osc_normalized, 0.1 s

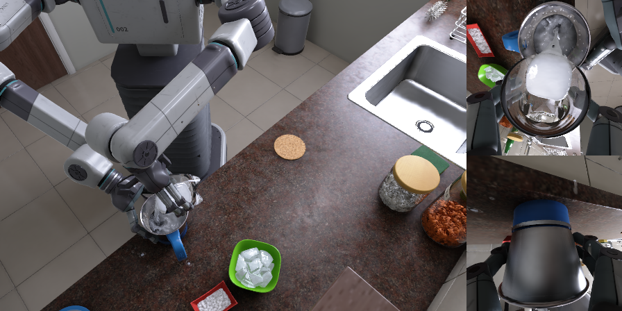R 680 116 56, 34 78 -53, -92 40 1, 94, tips 0 -59 145, 12 51 147, -12 54 147. L 666 161 157, -2 37 -93, -89 -43 -16, 74, tips 0 47 145, 12 -43 147, -12 -44 147. Camera 1037 294 836, -58 -1 -81, -1 100 0

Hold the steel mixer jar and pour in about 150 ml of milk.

[0.000, 0.000, 0.000, 0.000, 0.000, 0.000, -0.26, 0.000, 0.000, 0.000, 0.000, 0.000, 0.000, 0.000, 0.000, 0.000, 0.003, -0.008, 0.001, -0.013, -0.009, 0.000, 0.06, 0.000, 0.000, 0.000, 0.000, 0.000, 0.000, 0.000, 0.000, 0.000]
